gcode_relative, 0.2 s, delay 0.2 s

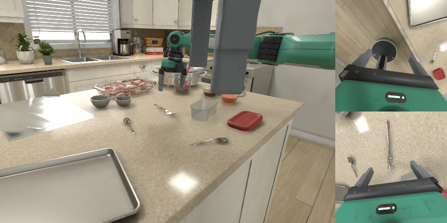R 495 -795 115, 10 6 -99, -79 -60 -12, 110. L 496 -72 324, 0 0 -100, 0 -100 0, 110. Camera 540 127 351, -3 -93 -35, -100 2 3

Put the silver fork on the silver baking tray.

T1 G91 G1 X9.7 Y-6.3 Z-5.5 A-0.8 B1.7 C-2.2 S110.0
T2 G91 G1 X0.0 Y0.2 Z0.0
